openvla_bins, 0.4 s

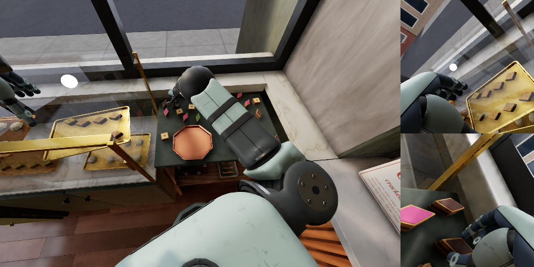R -142 -171 809, 0 51 86, -61 -68 40, 13, tips 13 21 104, 13 58 105, 5 37 63, -9 34 56. L -352 -60 299, 0 53 85, 50 74 -46, 81, tips 13 10 103, 18 -89 104, 3 -89 105, -11 -90 102. Base. Head -30 58. Camera 617, 0 -53 -85

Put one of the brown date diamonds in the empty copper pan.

128 126 125 128 128 128 26 128 130 127 128 126 127 128 128 127 128 129 127 128 128 128 128 128 128 255 128 128 128 128 128 128 128 128 128 128 128 128 128 128 128 128 128
